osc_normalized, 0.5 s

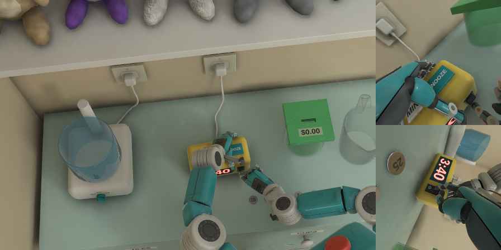R 451 135 54, 79 -17 -58, 32 93 16, 0, tips 21 51 62, 27 69 80, 4 27 42, -6 25 39, -14 24 36. L 506 188 65, -6 -34 -94, -99 17 0, 63, tips 13 20 74, 13 -77 78, 2 -74 81, -9 -72 79, -20 -73 65. Camera -56 240 1427, 43 4 -90, -8 -99 -8

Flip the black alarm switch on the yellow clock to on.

[-0.081, -0.005, 0.042, 0.000, 0.000, 0.000, 1.00, 0.000, 0.000, 0.000, -0.029, 0.007, 0.001, 0.000, 0.000, 0.000, 0.000, 0.000, 0.000, 0.000, 0.000, 0.000, 0.000, 0.000, 0.000, 0.000, 0.000, 0.000, -1.00, -0.005, 0.008, -0.006, 0.000, 0.000, 0.000, 0.000, 0.000, 0.000, 0.000, 0.000, 0.000, 0.000, 0.009, 0.006]
